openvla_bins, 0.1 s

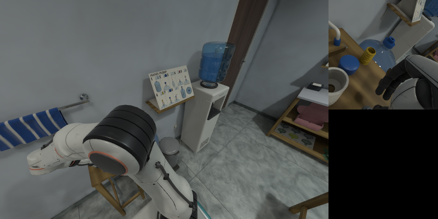R -348 309 641, 1 80 61, 62 -48 62, 21, tips 21 46 176, 34 88 178, 9 88 178, -14 57 94, -31 55 84. Base. Camera 698, 0 -80 -59

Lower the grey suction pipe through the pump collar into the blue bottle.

126 130 124 127 125 125 45 128 128 128 128 128 128 128 128 128 128 128 128 128 128 128 128 128 128
